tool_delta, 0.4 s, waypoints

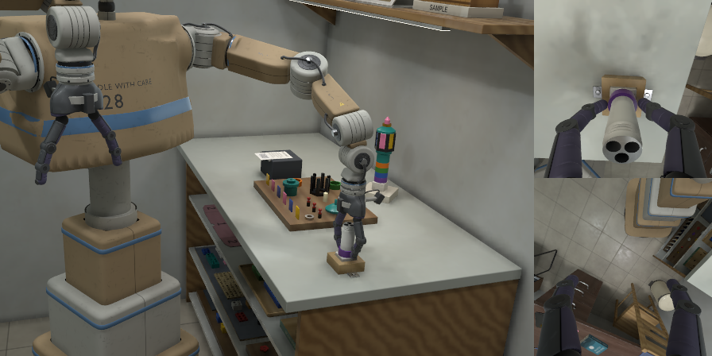R -305 347 990, 0 100 0, 66 0 75, 126, tips 0 -74 146, 0 74 147. L 227 650 1340, 0 100 0, 42 0 -91, 44, tips 0 30 146, 0 -30 147. Base. Camera 701, 2 34 94, 100 -5 0

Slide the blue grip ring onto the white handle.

R500500500500500500500 L500500496500500500506t500503500i500497500 B500500500
